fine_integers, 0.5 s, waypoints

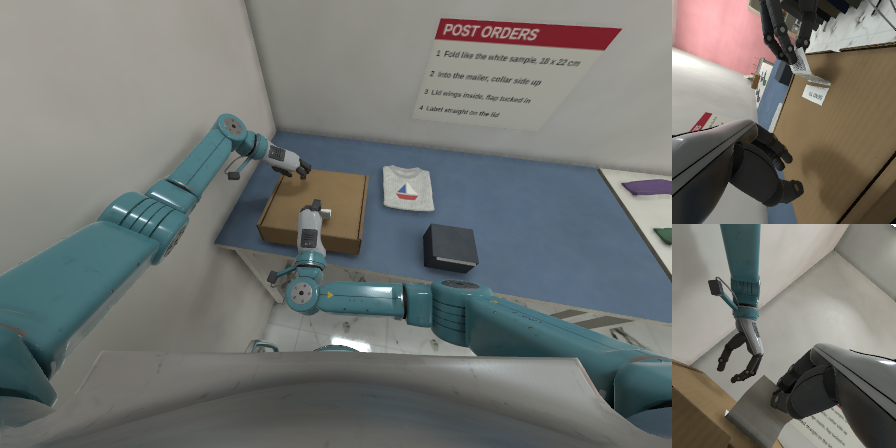R 467 63 156, 86 -6 -51, 51 -4 86, 0, tips 15 40 124, 20 51 125, 4 52 125. L 629 132 130, 41 -13 -90, 15 99 -8, 27, tips 16 -26 125, 21 -67 125, 4 -67 125. Base. Camera 117 1 620, 56 1 -83, 1 -100 0
46691,6298,15563,16429,15290,8685,0,1498,4049,12402,2003,5144,12532,382,5231,12493,62894,13172,13022,1830,26991,-1504,2658,1565,-2564,12480,2118,-6731,12549,392,-6714,12512,0,0,0

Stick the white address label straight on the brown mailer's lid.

46075,6312,13972,16430,15290,8692,0,1710,4957,12102,1971,4353,12223,405,4970,12328,60677,12886,12788,1877,27575,-1240,2643,1534,-2551,12486,2121,-6766,12527,392,-6747,12528,3,-10,0
